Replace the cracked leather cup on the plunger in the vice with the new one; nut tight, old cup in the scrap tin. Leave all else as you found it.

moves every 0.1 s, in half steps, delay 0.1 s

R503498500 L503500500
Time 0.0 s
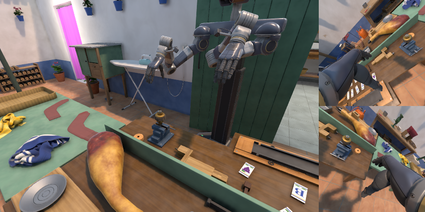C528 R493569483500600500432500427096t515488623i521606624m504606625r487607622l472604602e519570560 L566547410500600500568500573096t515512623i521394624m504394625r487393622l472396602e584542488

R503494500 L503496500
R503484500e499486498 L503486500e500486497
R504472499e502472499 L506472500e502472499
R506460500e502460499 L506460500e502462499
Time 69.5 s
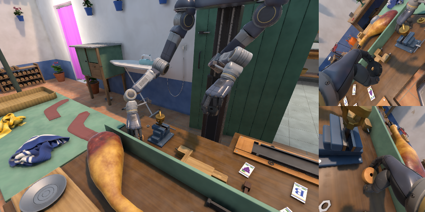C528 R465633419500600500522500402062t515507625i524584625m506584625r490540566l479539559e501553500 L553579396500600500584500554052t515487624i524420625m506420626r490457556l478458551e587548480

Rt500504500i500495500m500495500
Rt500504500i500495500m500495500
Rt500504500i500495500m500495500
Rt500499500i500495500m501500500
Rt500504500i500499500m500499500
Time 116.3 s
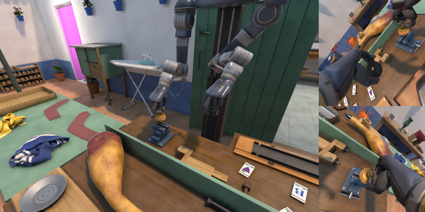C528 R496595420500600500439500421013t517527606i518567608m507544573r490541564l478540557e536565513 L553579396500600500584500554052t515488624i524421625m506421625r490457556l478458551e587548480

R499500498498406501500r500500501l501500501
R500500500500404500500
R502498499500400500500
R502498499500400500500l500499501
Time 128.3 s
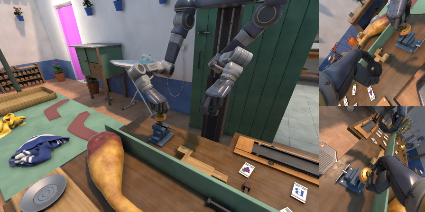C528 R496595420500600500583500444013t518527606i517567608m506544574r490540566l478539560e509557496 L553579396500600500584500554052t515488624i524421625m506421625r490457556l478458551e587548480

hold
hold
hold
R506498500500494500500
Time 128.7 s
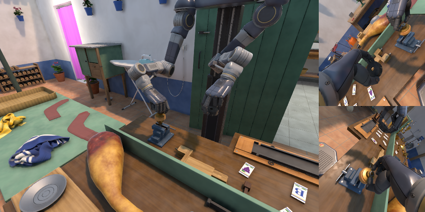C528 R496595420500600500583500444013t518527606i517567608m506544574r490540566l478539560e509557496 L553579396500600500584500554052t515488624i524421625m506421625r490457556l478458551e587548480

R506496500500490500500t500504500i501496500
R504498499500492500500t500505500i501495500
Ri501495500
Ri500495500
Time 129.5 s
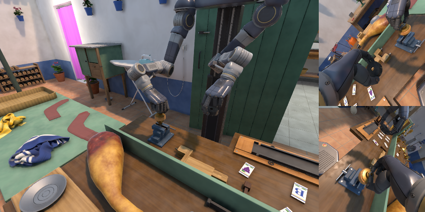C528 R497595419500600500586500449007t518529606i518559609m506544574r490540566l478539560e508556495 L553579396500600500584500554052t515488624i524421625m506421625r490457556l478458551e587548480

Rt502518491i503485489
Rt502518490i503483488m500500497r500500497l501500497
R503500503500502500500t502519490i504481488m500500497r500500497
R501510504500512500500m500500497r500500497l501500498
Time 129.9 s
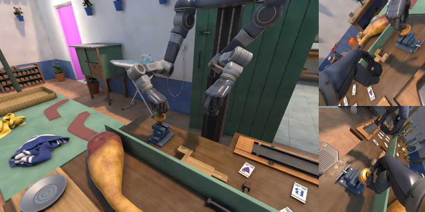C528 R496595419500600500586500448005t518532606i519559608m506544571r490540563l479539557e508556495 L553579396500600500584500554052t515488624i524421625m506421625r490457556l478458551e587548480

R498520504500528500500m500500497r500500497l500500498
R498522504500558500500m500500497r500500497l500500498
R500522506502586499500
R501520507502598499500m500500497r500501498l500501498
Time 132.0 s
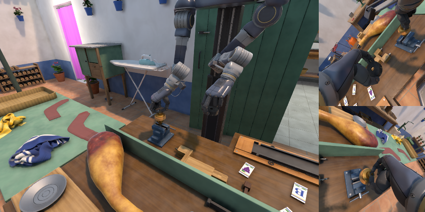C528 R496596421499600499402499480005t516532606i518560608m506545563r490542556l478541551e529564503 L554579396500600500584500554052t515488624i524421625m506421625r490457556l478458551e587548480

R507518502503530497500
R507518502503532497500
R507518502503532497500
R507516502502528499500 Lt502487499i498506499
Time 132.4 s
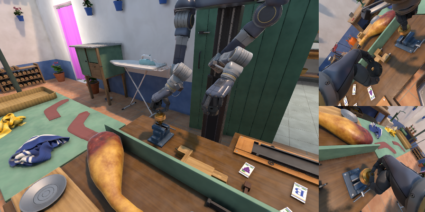C528 R496596421499600499400499501005t515533606i518561608m506545563r490542556l478541551e527562497 L554579396500600500584500554052t515488624i524421625m506421625r490457556l478458551e587548480

R508516503502518499500
R507518505
hold
hold
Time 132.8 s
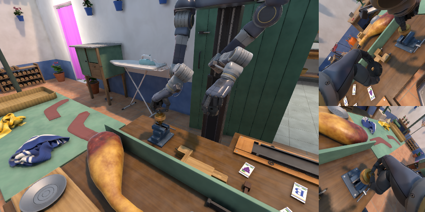C528 R496596420498600499401499514005t512533606i518561608m506545563r490542556l478541551e526561494 L554579396500600500584500554052t517488624i523421625m506421625r490457556l478458551e587548480

R507514505503498497500t504510496i502489495 Lt499487499
R507512505503492497500t499500500i500499500
R504506505502486499500t500498500i500501500
R504500505502482499500t500496500i500503500
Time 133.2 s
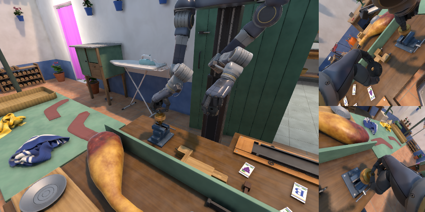C528 R496596420499600500400499509005t512533606i518561608m506545563r490542556l478541551e526562495 L553579396500600500584500554052t515488624i523421625m506421625r490457556l478458551e587548480

R504496505502482499500t500495501i500504500
R503494503500488500500t500493500i498509500m500499503r500499502l500499501
R501496502498494501500t502493501i498508500m500499506r500497503l501498505
R500496500500496500500t503496500i499505500m500500506r500499506l500499504
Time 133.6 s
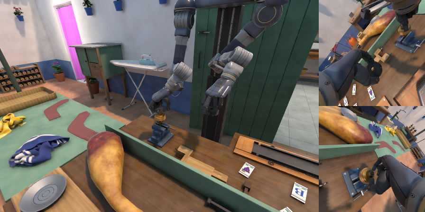C528 R497595421500600500400500498016t512525606i517568608m506544565r490541557l478541551e527563498 L554579396500600500584500554052t515488624i523421625m506421625r490457556l478458551e587548480

R501490502t503498500m500500506r500499504l500499503
R500482503t502496500i500504500m500500505l500500502
R498470507498498501500t500489506i499512507m500500504r500500502
R494458518500496500500t499488509i499509507r500500502l501500502
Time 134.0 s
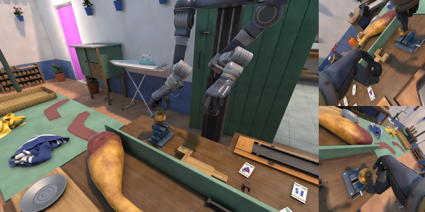C528 R496592421500600500400500496024t516520607i516574609m506544572r490540562l478539556e527563498 L553579396500600500584500554052t515488624i523421625m506421625r490457556l478458551e587548480

R485454544500488500500i499508506m500500501r500500502
R474456568500478500500t498497503r500500502l500500502 Li500505500
R467460587500474500500t499499501r500500502l500500502
R465460594500472500500t501500500
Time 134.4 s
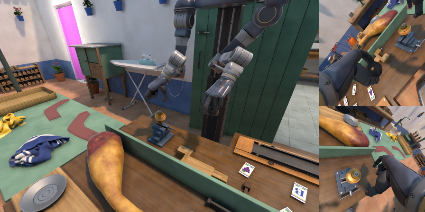C528 R492583432500600500401500485039t514510615i515585616m506544574r490540565l478539558e530564505 L553579396500600500584500554052t515487624i523421625m506421625r490457556l478458551e587548480

R463460595500470500500
R464460592501470502500
R464460592501470502500
R465460594501470502500
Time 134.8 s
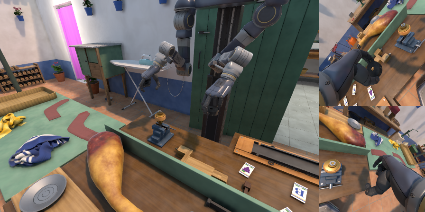C528 R483574453500600500407500463039t515510615i515585617m506544574r490540566l478539559e542565517 L553579396500600500584500554052t515487624i523420625m506420625r490457556l478458551e587548480

R465462594501470502500
R465464588500472500500
R475472566500478500500
R486482541501486502500
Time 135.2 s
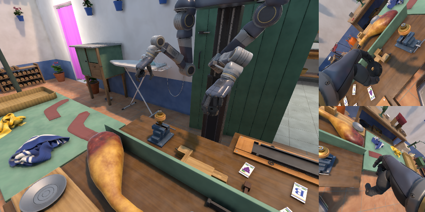C528 R474566472500600499417499445039t515510615i515585617m506544574r490540566l478539559e547564517 L553579396500600500584500554052t515487624i523420625m506420625r490457556l478458551e587548480

R494490521
R501496507500498500500
hold
hold
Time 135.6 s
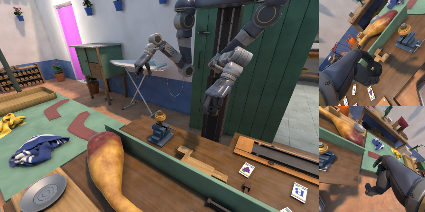C528 R473564476500600499420499441039t515510615i515585617m506544574r490540566l478539559e545564515 L553579396500600500584500554052t515487624i523420625m506420625r490457556l478458551e587548480

hold
hold
hold
R503500500
hold
R503500500
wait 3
B506500500
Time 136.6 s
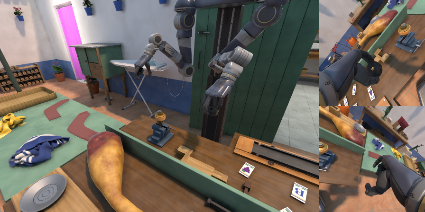C528 R473564476500600499419499441039t515510615i515585617m506544574r490540566l478539559e545564515 L553579396500600500584500554052t515487624i523420625m506420625r490457556l478458551e587548480

B518501500
B530503500
B539504499
B546504499
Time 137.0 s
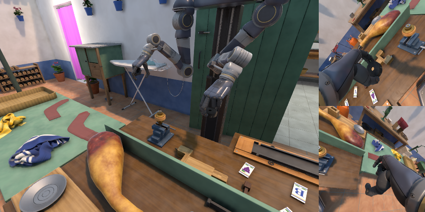C528 R469564469499600499419499441039t515510615i515585617m506544574r490540566l478539559e542564509 L549578389499600499584501554052t515487624i523420625m506420625r490457556l478458551e583548474

B551504499
B551504500
B548503500
R505498506500500500500 Lt499488499i500506499 B543503500
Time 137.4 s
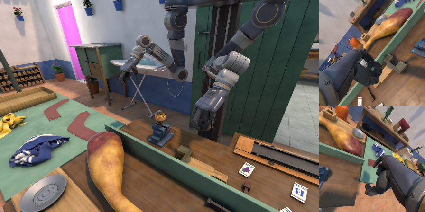C528 R455565449500600500419500441039t515510615i515585617m506544574r490540566l478539559e530564491 L536579369500600500584500554052t515487624i523420625m506420625r490457556l478458551e572548456

R505496506 B535503499
B524502499
B512501500
hold
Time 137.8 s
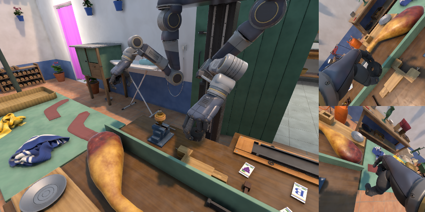C528 R448565437500600500419500441039t515510615i515585617m506544574r490540566l478539559e521564477 L528579357500600500584500554052t514487624i524421625m506420625r490457556l478458551e563548443

hold
Lt502487499
hold
hold
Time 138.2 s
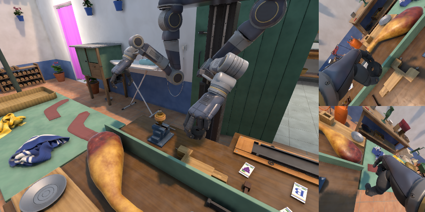C528 R449564439500600499419499441039t515510615i515585617m506544574r490540566l478539559e521564477 L529579359499600500584501554052t514487625i524421625m506420625r490457556l478458551e563548442

hold
hold
hold
hold
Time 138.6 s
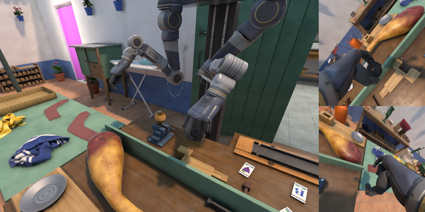C528 R448564437500600500419500441039t515510615i515585617m506544574r490540566l478539559e520564476 L528579357500600500584500554052t515487625i524421625m506420625r490457556l478458551e563548442

L503500500
L501508489500494500500
L501516473500486500500
L500528455500474500500
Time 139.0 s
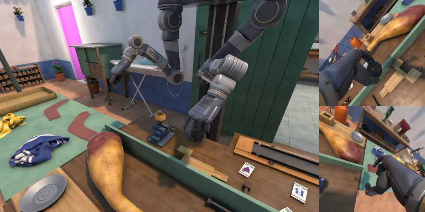C528 R448564438500600500419500441039t515510615i515585617m506544574r490540566l478539559e521564477 L529580356500600500582500557052t515487625i524421625m506420625r490457556l478458551e562548442

L500538442501466502500
L499542435501464502500
L499542432500462500500
L499542432500462500500
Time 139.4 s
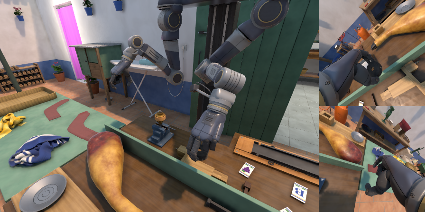C528 R448564438500600500419500441039t515510615i515585617m506544574r490540566l478539559e520564477 L528589343500600501566499575052t515487625i524421625m506420625r490457556l478458551e557547437

L501542433500462500500
L498544433500462500500
L499544432500460500500e454472453
L499542432500460500500e453468446
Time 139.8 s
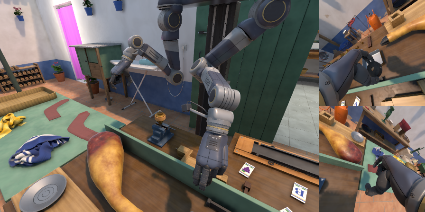C528 R448564438500600500419500441039t515510615i515585617m506544574r490540566l478539559e521564477 L528599328500600502541498591052t515487625i524421625m506420625r490457556l478458551e548544427

L501542433500462500500e459470440
L501544433500462500500
R503498500 L498544433500462500500
L498542433500462500500
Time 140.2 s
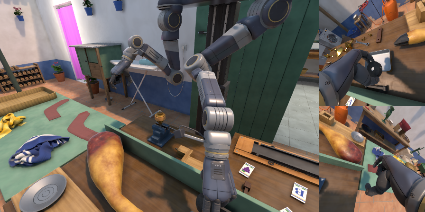C528 R448564438500600500419500441039t515510615i515585617m506544574r490540566l478539559e521564477 L528609313499600504513497599052t515487625i524421625m506420625r490457556l478458551e540537414

L498538436498464501500
L499528450497472500500t502487499
L502518469497482500500
L504508486498490501500
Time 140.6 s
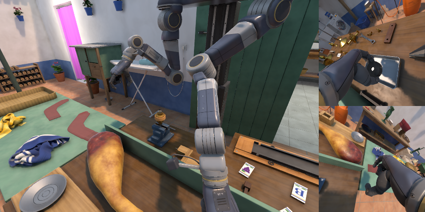C528 R448564438500600500419500441039t515510615i515585617m506544574r490540566l478539559e521564477 L527617300499600503490497599052t515487625i524421625m506420625r490457556l478458551e539535397

L503502497500496500500
hold
hold
hold
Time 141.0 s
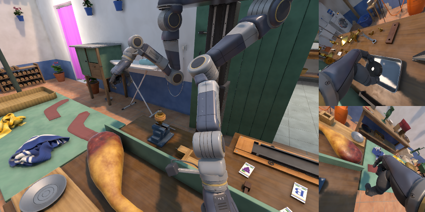C528 R448564438500600500419500441039t515510615i515585617m506544574r490540566l478539559e521564477 L527617299499600503487497599052t516487625i524421625m506420625r490457556l478458551e540536395

hold
hold
L501498502
L500498503
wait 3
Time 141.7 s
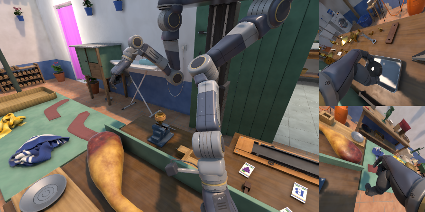C528 R448564438500600500419500441039t515510615i515585617m506544574r490540566l478539559e521564477 L527617299499600503487497599052t516487625i524421625m506420625r490457556l478458551e540536395

L498508501
L497520503
L497538503502500499500
L497550503
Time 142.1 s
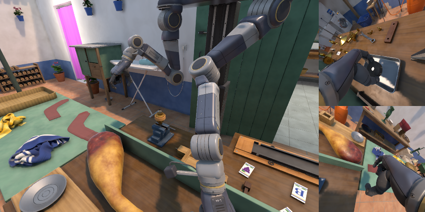C528 R448564438500600500419500441039t515510615i515585617m506544574r490540566l478539559e521564477 L526621299499600503487497599052t516487625i524421625m506420625r490457556l478458551e541537394

L501550502
L501540502t500491499i500504500m500504499
L501522502t500497500i500501500m500501500
Lt500501500i500499500m500499500
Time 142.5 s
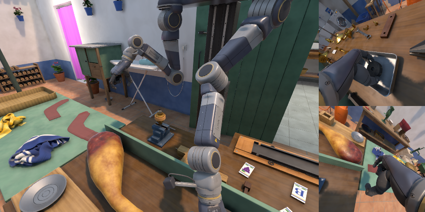C528 R448564438500600500419500441039t515510615i515585617m506544574r490540566l478539559e521564477 L526631299499600504487496599052t516487625i524420625m506420625r490457556l478458551e547541389

Lt500502500i500498500m500498500
L503498503t500503500i500497500m500497500
Lt500504500i500496500m500496500
Lt500505500i500495500m500495500r500502504l500502504
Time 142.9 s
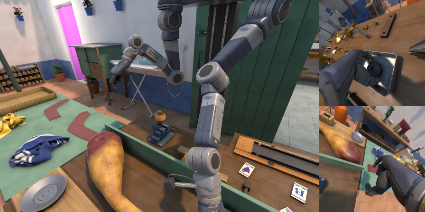C528 R448564438500600500419500441039t515510615i515585617m506544574r490540566l478539559e521564477 L526631299499600503487497599058t516490625i524418625m506417625r490457556l478458551e548541389

L503498500500498500500t500503500r500501504l500501503
Lt499501500r500502506l501502506
Lr500500504l501500503
Lr500500503l500500503
